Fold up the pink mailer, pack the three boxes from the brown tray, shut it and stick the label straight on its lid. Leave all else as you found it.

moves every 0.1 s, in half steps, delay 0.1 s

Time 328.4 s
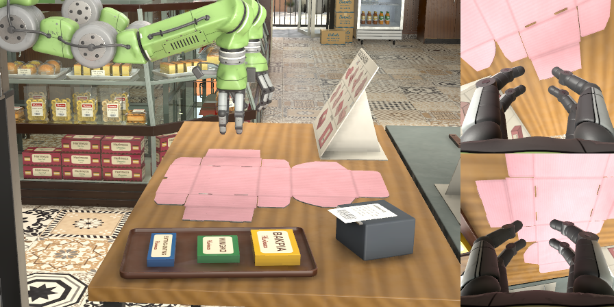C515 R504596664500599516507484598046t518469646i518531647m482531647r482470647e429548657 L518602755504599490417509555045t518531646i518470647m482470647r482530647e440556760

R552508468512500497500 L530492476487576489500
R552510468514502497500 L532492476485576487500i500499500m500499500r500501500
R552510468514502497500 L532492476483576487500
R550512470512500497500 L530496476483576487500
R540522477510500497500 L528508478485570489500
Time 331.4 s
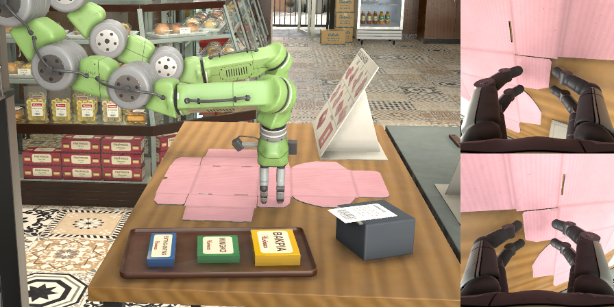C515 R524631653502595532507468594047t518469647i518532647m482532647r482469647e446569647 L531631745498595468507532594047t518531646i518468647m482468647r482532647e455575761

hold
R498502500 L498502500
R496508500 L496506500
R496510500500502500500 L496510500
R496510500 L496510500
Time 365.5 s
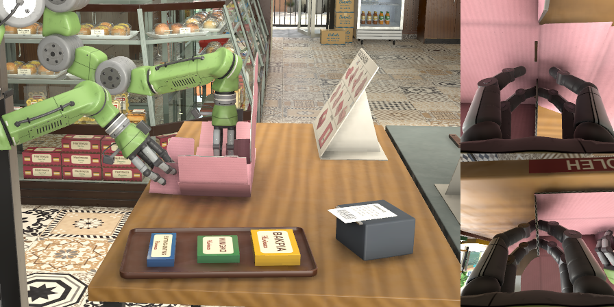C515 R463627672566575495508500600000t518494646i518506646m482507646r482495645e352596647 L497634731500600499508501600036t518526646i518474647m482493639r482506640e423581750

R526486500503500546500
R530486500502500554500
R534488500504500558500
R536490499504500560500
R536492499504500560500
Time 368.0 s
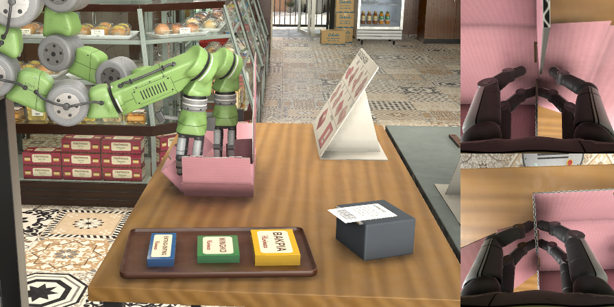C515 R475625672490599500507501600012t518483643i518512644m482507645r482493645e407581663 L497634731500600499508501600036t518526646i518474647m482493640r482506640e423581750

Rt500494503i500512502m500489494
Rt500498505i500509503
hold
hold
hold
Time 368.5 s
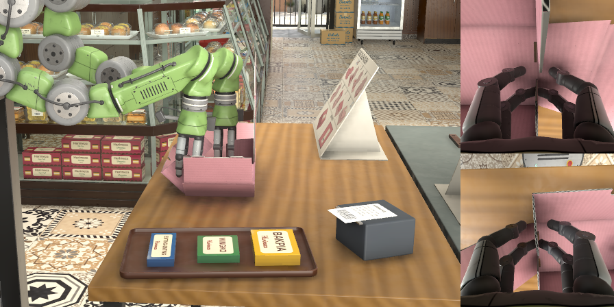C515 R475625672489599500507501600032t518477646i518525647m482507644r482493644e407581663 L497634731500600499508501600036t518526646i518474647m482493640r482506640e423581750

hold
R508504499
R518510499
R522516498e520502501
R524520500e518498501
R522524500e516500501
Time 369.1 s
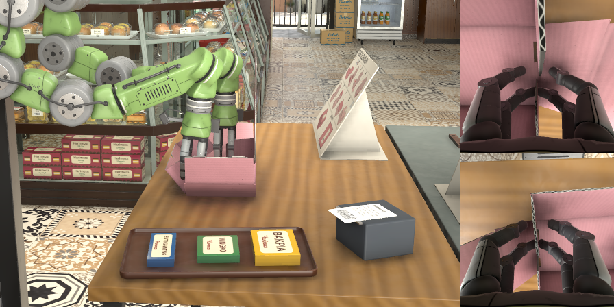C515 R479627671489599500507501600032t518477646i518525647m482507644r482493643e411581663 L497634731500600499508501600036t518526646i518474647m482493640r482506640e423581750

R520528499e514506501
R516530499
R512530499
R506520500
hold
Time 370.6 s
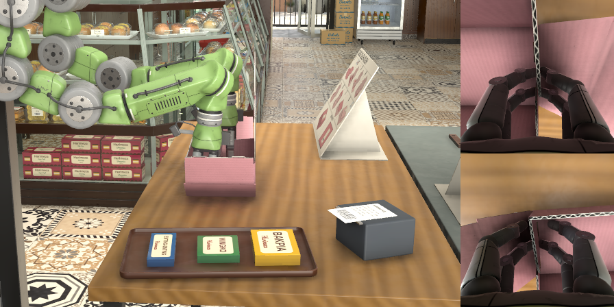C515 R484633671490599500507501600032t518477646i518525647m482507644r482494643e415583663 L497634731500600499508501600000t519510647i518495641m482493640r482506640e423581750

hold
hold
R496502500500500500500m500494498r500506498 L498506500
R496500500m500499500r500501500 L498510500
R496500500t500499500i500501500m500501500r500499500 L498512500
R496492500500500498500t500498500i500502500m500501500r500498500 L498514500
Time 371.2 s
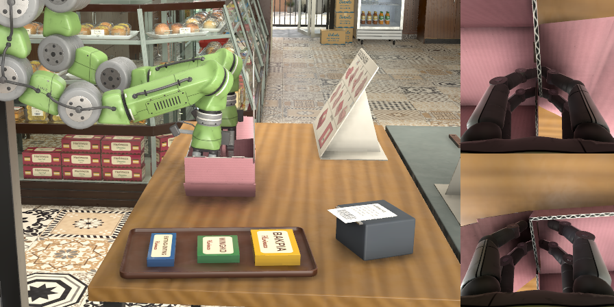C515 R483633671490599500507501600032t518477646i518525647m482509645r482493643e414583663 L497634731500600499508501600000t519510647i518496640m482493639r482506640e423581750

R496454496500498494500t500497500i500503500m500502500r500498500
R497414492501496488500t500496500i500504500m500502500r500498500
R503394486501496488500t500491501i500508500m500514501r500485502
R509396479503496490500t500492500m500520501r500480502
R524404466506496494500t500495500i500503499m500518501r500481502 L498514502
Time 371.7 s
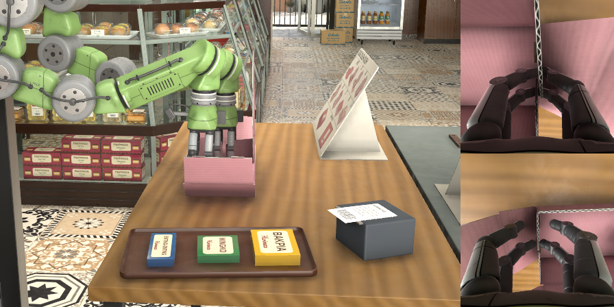C515 R483616669498600501505499600045t518470647i518531647m482516645r482485645e412575662 L497634731501600499508500600000t519511647i518497639m482493639r482506639e423581750

R537414451510498497500t500501500
R544424439514500499500t500502500m500505501r500494501
R541438429518500499500t500501500
R526474414524500498500e529468452
R509510401528500498500m500501500e512494443
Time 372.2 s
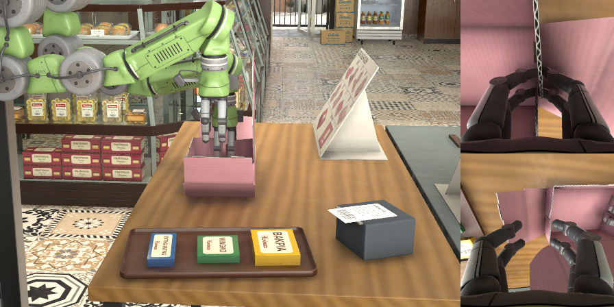C515 R493596654501599514503486599048t518468646i518532646m482531647r482469646e422560653 L497634731501600499508500600000t519511647i518497639m482493639r482506639e423581750

R497536402532500498500e508510437
R495548408534500498500e508512439
R496562420528500498500e510518445
R499576434518502499500
R500592466
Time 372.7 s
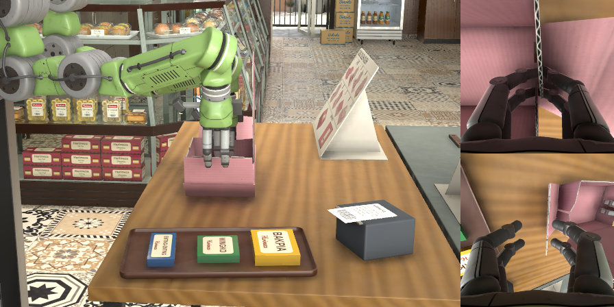C515 R492608631501591541503459591048t518468646i518532646m482532647r482469647e424565638 L497634731501600500508500600000t519511647i518497639m482493639r482506639e423582750

R504596498
R506584534498500498500
R510560557
R509516572
R505474574
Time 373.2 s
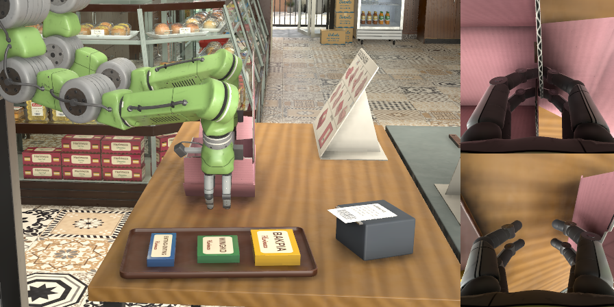C515 R494628635502590543503457590048t518468646i518532646m482532647r482469647e423577642 L497634731501600500508500600000t519511647i518497639m482493639r482506639e423582750

R503454576500500500500
R502454578
R502460580498500500500
R502468580494500500500
R503478572484500501500e499490536
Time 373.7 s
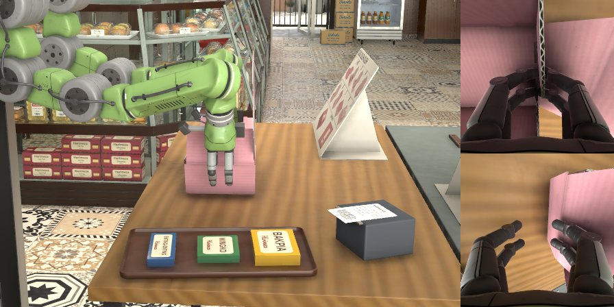C515 R495618655502591541503459591048t518468646i518532646m482532647r482469647e421576650 L497634731501600500508500600000t519511647i518497639m482493639r482506639e423582750

R502484558472500502500i500500501e501484538
R501490544464500503500e501482538 Le500510500
R501496538462500503500i500505502m500505501
R499504548462500503500i500508502m500508502
R500510558464498503500i500511502m500511502
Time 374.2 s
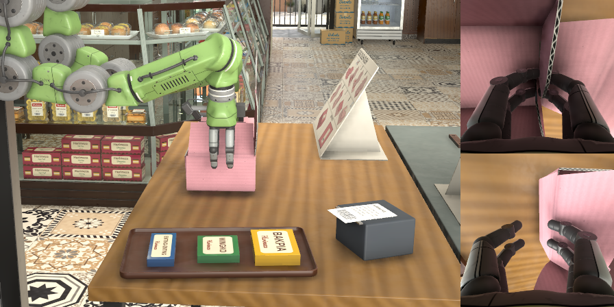C515 R496614666501599514504486599039t518468646i518523645m482524645r482469647e421572660 L498634731501600500508500600000t519512647i518498639m482494639r482507640e423582750

R501510546476498502500i500514502m500514502
Ri500517503m500517503
Ri500519503m500518503
R498510502i500517502m500515502
R498508500500500500500i500513501m500510501
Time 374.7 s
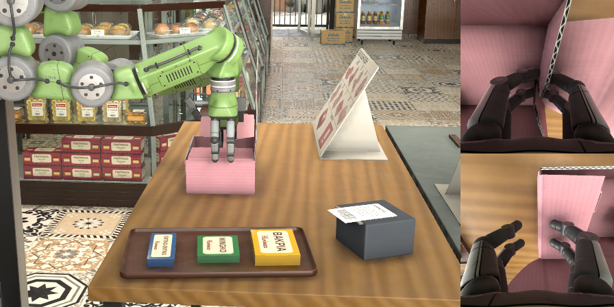C515 R496615673501600500504500600048t518468646i518533647m482535647r482469647e422571664 L498634732501600500508500600000t519512648i518498639m482494639r482507639e423582750

Ri500509501m500505501
Ri500505501m500502500
R498508500t500502500i500503500m500503499r500502500
R501534512497502486500t500505500i500496500m500497499r500505500
R504564526498502470500i500495499m500496499
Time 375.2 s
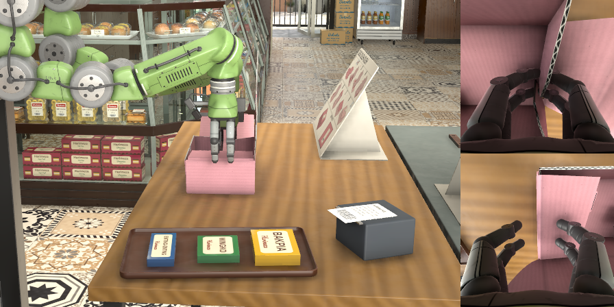C515 R496616674502600501504499600054t518469646i518539647m482541647r482469647e420574664 L498634731501600500508500600000t519512648i518498639m482494639r482507639e423582750

R505578520497502462500t500505500i500495500m500495500r500505500
R508572503497502460500t500505500i500499500m500495500r500505500
R508548493497500458500t500505500i500501500m500495500r500505500 L494510498
R505524492499500458500t500505500m500495500r500505500 L494508496
R503508490499500458500t500505500m500495500r500505500 L494504496
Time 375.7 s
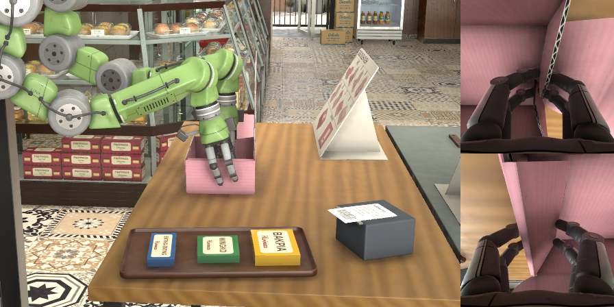C515 R499631677535594498505500600045t518477646i518538646m482534647r482477647e402592663 L498634732501600500508500600000t519512648i518498639m482494639r482507639e423582750

R501502490497500458500t500505500m500495500r500505500 L494500498
R497500492497500458500t500499500i500500501m500495500r500505500 L496498498
R496500494497500460500m500495500r500505500 L498496498
R496502496498500474500m500495500r500500499 L498496498
R498502498499500488500i500500499m500495500r500500499
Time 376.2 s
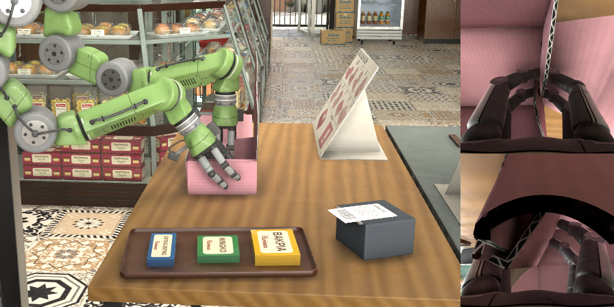C515 R500630675565576497505500600046t518478647i518540647m482528647r482480648e385598660 L497634731500600500508500600000t519512648i518498639m482494640r482507640e423582750

Rm500495500
Rt500505498i500493499m500493498r500510497
Rt500520492i500470493m500473489r500530486
Rt500533484i500452483m500457476r500546472
Rt500533481i500452477m500455471r500547467
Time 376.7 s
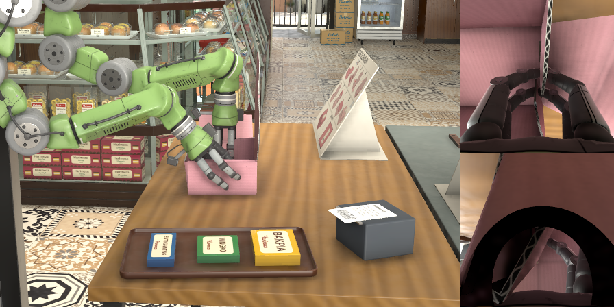C515 R500631675567574497505500600022t518487643i518525644m482516644r482488644e384598660 L497634731500600500508500600000t519513648i518499639m482494640r482508640e423582750

Rt500521488i500472486m500466478r500535476
Ri500479490
R498502504t500514492i500486495m500473485r500527484
R498510504t500508496i500494498m500480491r500519490
R498518502t500504499i500500501m500486495r500514494
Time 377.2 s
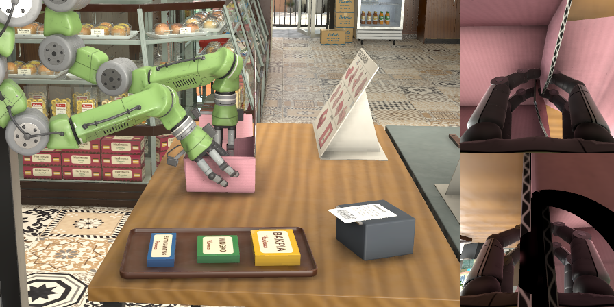C515 R500631674567574497505500600004t518492641i518512641m482512642r482493642e384598660 L497634732500600500508500600000t519513648i518499638m482494640r482508641e423582750

R500522502t500501500i500503501m500490497r500510496
R498528502t500500501i500505502m500493498r500507497
R498534502i500507503m500494498
R498536502t500499500i500507503m500496499r500506498
Ri500506502m500497499r500506498
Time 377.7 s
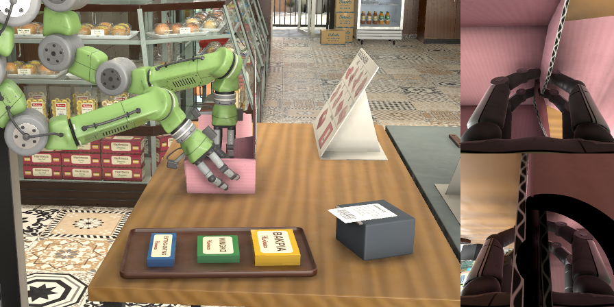C515 R500633675567574497504500600012t518490643i518518643m482512643r482492643e384598660 L497634732500600500508500600000t519513648i518499638m482494640r482508641e423581750

Rt500499499i500505500m500498499r500505498
Rt500499500i500504500r500505498
Rm500499499r500505498 Li500512492m500515492r500483491
R500526498t500505498i500493498m500491496r500512494 L500498496t500495498i500506496m500507496r500491496
R500522498t500508497i500489497m500488495r500516493 L498498498t500501500i500500501m500501500r500499500
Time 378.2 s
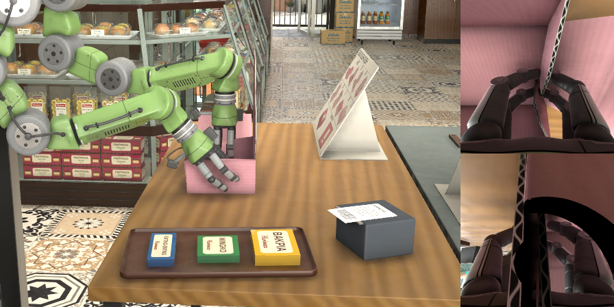C515 R500633675565576498504499600020t518488643i518524644m482513642r482490643e385598660 L497634732500600500508500600000t519513648i518499638m482494640r482508641e423582750

R500516500t500512496i500485495m500483494r500520491 L496498498i500499500m500499500r500501500
R500512500i500489497r500520492 L496496500t500501500i500498500m500498500r500501500
R500510500i500494498m500482493 L497470508500498500500t500502500i500498500m500498500r500501500
Ri500496499m500481492r500519491 L497430520500494500500t500503500i500497500m500497500r500502500
Rt500509496 L500402530500494500500t500511499i500486504m500487503r500513503
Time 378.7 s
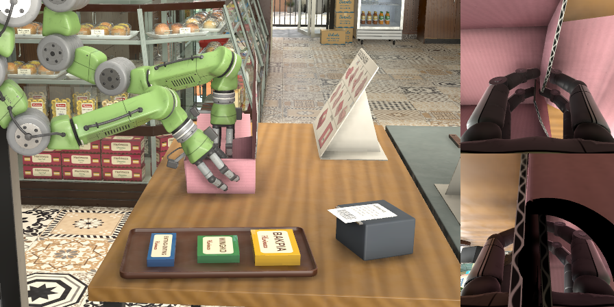C515 R500633675566575497504500600005t518492643i518513641m482513643r482493644e385598660 L496629733500600499507501600004t519516649i518496639m482491641r482511642e422579751

L500396534498496500500t499514498i500477506m500479505r500521504
L501398544494496500500t499513498i500476506m500478505r500521504
L500402554490496503500i500484504m500486503r500513502
Rm500480491 L499416568486498503500t500503500i500491502m500494501r500505501e510450529
Re492506499 L500432580482500501500m500499501r500500501e509460537
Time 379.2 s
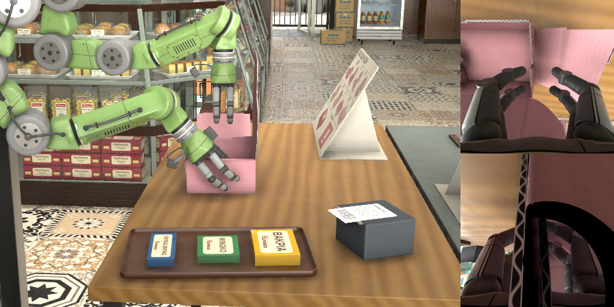C515 R500633675566575497504500600005t518492643i518513642m482513644r482493644e385598660 L496603744500600494503506600045t518532647i518471646m482469646r482533646e424564756

L503466594476500502500e509480545
Re490500499 L503506602470500502500
L501538604466500502500i500499500
L501554598466500500500
L502570586472500500500e514526551
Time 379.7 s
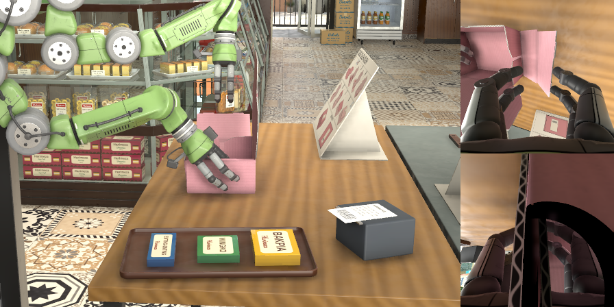C515 R500633675566575497504500600005t518492643i518513642m482513644r482493644e385598660 L496601769499595468503532595048t518532647i518469647m482468647r482532647e427564770

R500512500 L503582572484500499500e511524539
Re492506499 L501592544494500498500e504534522
L501600510
L504586476
L506558445502498500500
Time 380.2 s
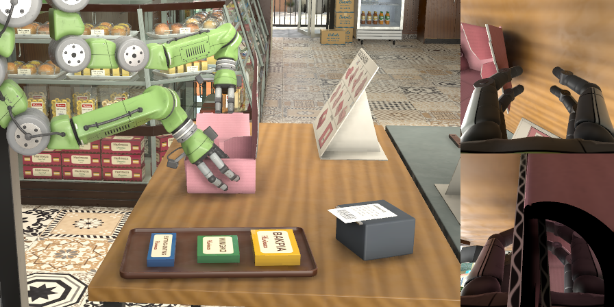C515 R500633675566575497504500600005t518492643i518513642m482513644r482494644e385598660 L497624780498590457503543590048t518532647i518468646m482468647r482532647e428574775

L505516429
L501478424
L498456422
L498452422
L498456422
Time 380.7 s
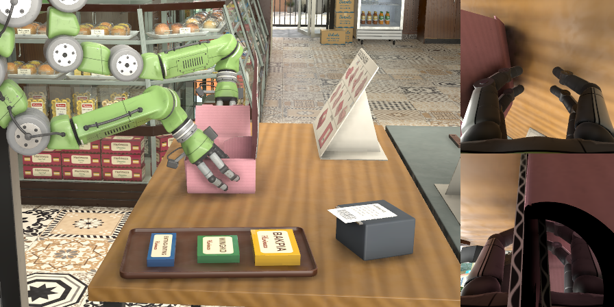C515 R500633675566575497504500600005t518492643i518513642m482513644r482494644e385598660 L498623762499591458502542591048t518532647i518468647m482469647r482532647e424574767

L496462420500502500500
L497472424510502499500m500499500
L497480434524500500500
L498486450534500500500
L499490462538500499500
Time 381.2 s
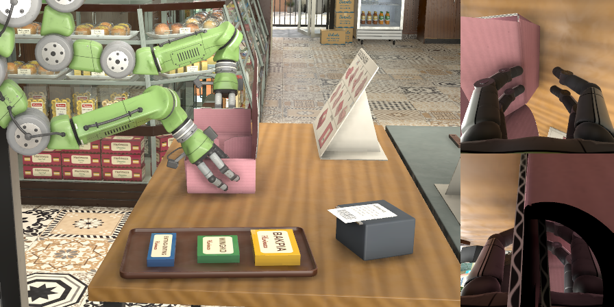C515 R500633675566575497504500600005t518492643i518513642m482513644r482494644e385598660 L497615744499595469502531595044t518532647i518472646m482473646r482532647e423571759

L499500458538500499500i500494502m500492502
L498510444538500499500i500491502m500490502
L499514452530500500500i500490502m500488502
L498510476i500491502m500490501
Rr500519490 L500504496
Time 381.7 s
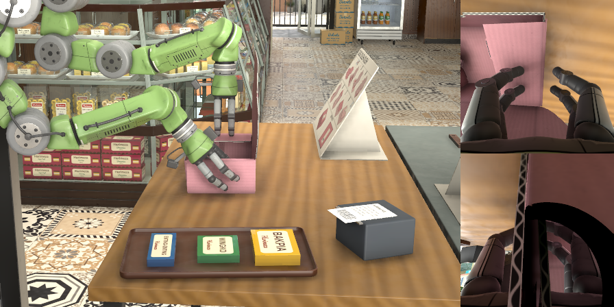C515 R500633675566575497504500600005t518492643i518513642m482513644r482494644e385598660 L497615733500600499503501600048t518532647i518469646m482467647r482532647e424570750

Ri500496499 Li500495501m500497500
Lm500503500
Re492502499 L500514502502500496500t500496500i500503500r500496500e494522500
L500542504501498482500t500494500i500505500m500505500r500495500
L501568508500496468500m500505500r500495500
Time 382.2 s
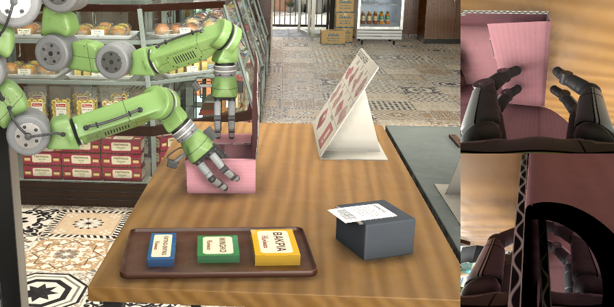C515 R500633675566575497504500600005t518492643i518514642m482514644r482494644e385598660 L497617733503600499502501600048t518530647i518466647m482465647r482530647e421575751

L503574510499498460500t500494500i500506500m500506500r500495500
L507564510501500458500t500494500i500501500m500506500r500495500
L507540510501500458500t500494500m500506500r500495500
L507518510501500460500t500494500m500506500r500495500
L505506510501500460500t500494500m500506500r500495500
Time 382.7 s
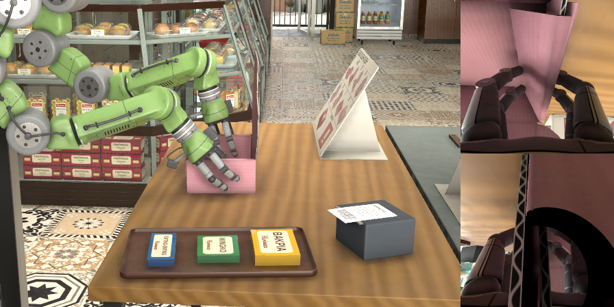C515 R500633675566575497504500600005t518492643i518514642m482514644r482494644e385598660 L500631735537593499501501600037t518521647i518469647m482473647r482523647e402590755

Rm500479490 L501502510501500458500t500494500m500506500r500495500
L499500508499500458500t500499500m500501500r500495500
L498500506499500462500r500495500
L500500504500498478500i500501499r500495500
L500502504r500495500
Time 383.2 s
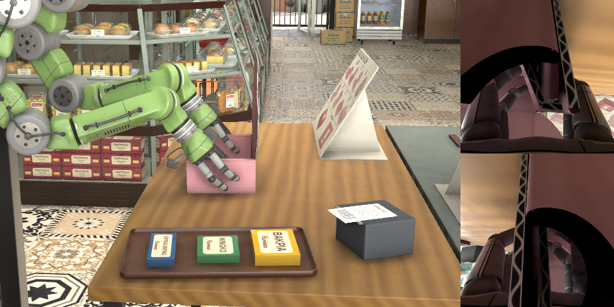C515 R500633675566575497504500600005t518492643i518514642m482513644r482494644e385598660 L500630736566575499501501600034t518517647i518467647m482476647r482516647e386596759

Rr500519489 L502502502500500498500r500494500
L500502502t500490496i500515497m500516495r500486494
Lt500476488i500536487m500535483r500469481
Lt500466479i500551474m500549469r500455465
Lt500469480i500546474m500546468r500455463
